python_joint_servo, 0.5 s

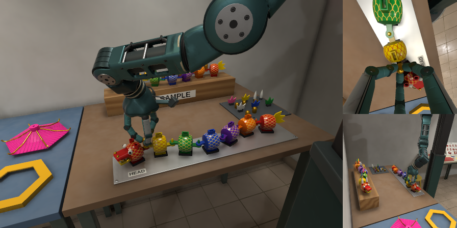R joints -83 28 51 -37 -94 -68, 193 412 848, -1 0 -100, -90 44 1, 11, tips 0 -13 151, 13 7 151, -11 7 151. Torso joints 811. Base. Camera -262 226 1187, 86 19 -47, 19 -98 -5
arm.servo_j([-1.454, 0.496, 0.896, -0.640, -1.646, -1.194])
arm.gripper.move(0.011)
arm.move_thumb(0.000, -0.013, 0.151)
arm.move_index(0.013, 0.007, 0.151)
arm.move_middle(-0.011, 0.007, 0.151)
torso.move(0.811)
base.move(0.000, 0.000, 0.000)

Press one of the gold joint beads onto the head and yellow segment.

arm.servo_j([-1.455, 0.491, 0.911, -0.648, -1.657, -1.199])
arm.gripper.move(0.000)
arm.move_thumb(0.000, 0.006, 0.140)
arm.move_index(-0.012, -0.007, 0.134)
arm.move_middle(0.012, -0.006, 0.135)
base.move(0.000, 0.000, -0.001)
